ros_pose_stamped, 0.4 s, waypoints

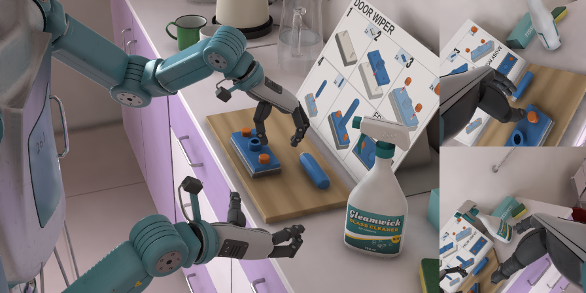R 520 -157 956, 36 91 -21, 85 -42 -33, 96, tips 15 -12 123, 21 106 124, 4 106 125. L 574 156 898, 2 0 -100, -100 9 -2, 45, tips 15 -17 125, 21 -77 125, 4 -77 126. Base. Camera 431 -1081 1710, 2 83 -55, 100 -3 -2
right_pose: {position: {x: 0.5202, y: -0.1567, z: 0.9565}, orientation: {x: -0.709, y: -0.319, z: -0.453, w: 0.437}}
right_gripper: {position: 0.0960}
right_thumb: {thumb_x: 0.0150, thumb_y: -0.0120, thumb_z: 0.1231}
right_index: {index_x: 0.0212, index_y: 0.1056, index_z: 0.1243}
right_middle: {middle_x: 0.0040, middle_y: 0.1063, middle_z: 0.1253}
left_pose: {position: {x: 0.5740, y: 0.1558, z: 0.8982}, orientation: {x: -0.676, y: 0.737, z: -0.005, w: 0.008}}
left_gripper: {position: 0.0446}
left_thumb: {thumb_x: 0.0151, thumb_y: -0.0173, thumb_z: 0.1247}
left_index: {index_x: 0.0209, index_y: -0.0767, index_z: 0.1252}
left_middle: {middle_x: 0.0040, middle_y: -0.0771, middle_z: 0.1255}
base: {forward: 0.0000, left: 0.0000, turn_left: 0.000}

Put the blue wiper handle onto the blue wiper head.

right_pose: {position: {x: 0.5204, y: -0.1568, z: 0.9562}, orientation: {x: -0.709, y: -0.318, z: -0.453, w: 0.437}}
left_pose: {position: {x: 0.6462, y: 0.1419, z: 0.8843}, orientation: {x: -0.800, y: 0.600, z: 0.002, w: 0.001}}
left_gripper: {position: 0.0537}
left_thumb: {thumb_x: 0.0152, thumb_y: -0.0126, thumb_z: 0.1246}
left_index: {index_x: 0.0208, index_y: -0.0808, index_z: 0.1251}
left_middle: {middle_x: 0.0040, middle_y: -0.0810, middle_z: 0.1254}
